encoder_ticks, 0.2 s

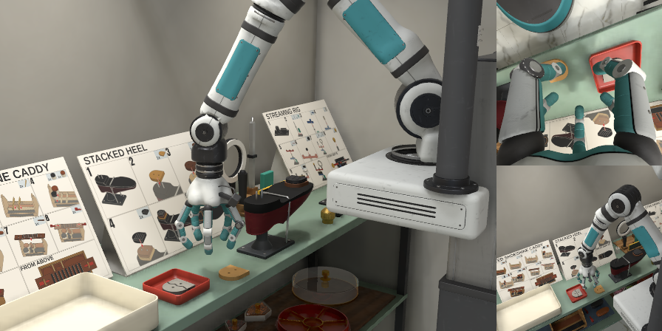R joints -25 32 120 0 28 8, 464 189 99, 0 0 -100, 96 29 0, 78, tips 0 -47 147, 45 -15 147, 28 38 147, -27 38 147, -45 -15 147. Torso joints 748. Camera -387 1242 601, 56 -79 -24, -81 -58 0
1765,2417,3413,2052,2361,2137,78,0,-47,147,45,-15,147,28,38,147,-27,38,147,-45,-15,147,748

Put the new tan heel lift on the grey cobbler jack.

1804,2419,3458,2052,2313,2102,79,0,-47,147,45,-15,147,28,38,147,-27,38,147,-45,-15,147,748
